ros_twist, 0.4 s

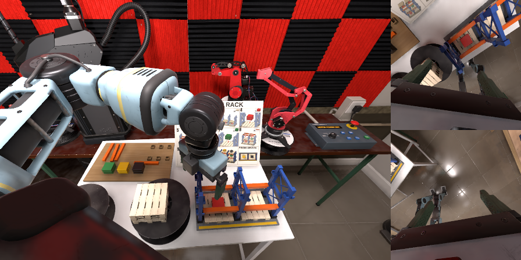R 338 -409 313, 0 -1 -100, 0 -100 1, 110. L 393 131 229, 1 -1 -100, -33 -94 1, 110. Base. Head 27 40. Camera 176 39 601, 68 35 -64, 45 -89 0

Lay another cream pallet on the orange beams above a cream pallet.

right_twist: {linear: {x: 0.000, y: 0.000, z: 0.000}, angular: {x: 0.00, y: 0.00, z: 0.00}}
right_gripper: {position: 0.110}
left_twist: {linear: {x: -0.084, y: 0.142, z: -0.033}, angular: {x: -0.02, y: -0.02, z: -0.74}}
left_gripper: {position: 0.110}
cmd_vel: {linear: {x: 0.000, y: 0.000}, angular: {z: 0.000}}
head: {pan: 0.00, tilt: 0.00}
